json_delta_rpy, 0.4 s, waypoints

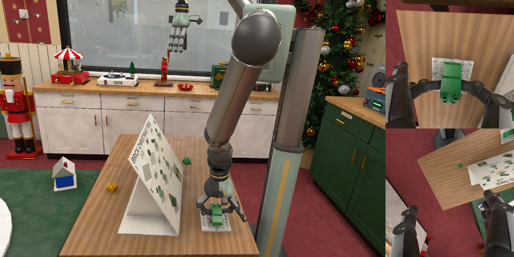R 410 -37 526, 0 0 -100, 0 100 0, 126, tips 0 -75 145, 23 74 147, 0 74 147, -23 74 147. L 121 448 43, -6 -2 -100, 96 28 -6, 29, tips 0 26 127, 23 -86 142, 0 -21 124, -23 -78 145. Base. Camera 64 1168 621, 20 -91 -36, -97 -24 6

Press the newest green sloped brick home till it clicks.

{"right": {"position": {"x": 0.1, "y": 0.0, "z": -0.4}}, "left": {"position": {"x": 0.6, "y": 0.3, "z": 14.3}, "rotation": {"roll": 0.3, "pitch": -2.4, "yaw": -0.5}, "grip": 0.38, "thumb": {"thumb_x": 0.0, "thumb_y": 7.7, "thumb_z": 1.4}, "index": {"index_x": 0.0, "index_y": -13.7, "index_z": -10.6}, "middle": {"middle_x": 0.0, "middle_y": -11.2, "middle_z": 5.4}, "ring": {"ring_x": 0.0, "ring_y": -18.9, "ring_z": -11.9}}, "base": {"forward": 0.2, "left": -0.1, "turn_left": 0.0}}
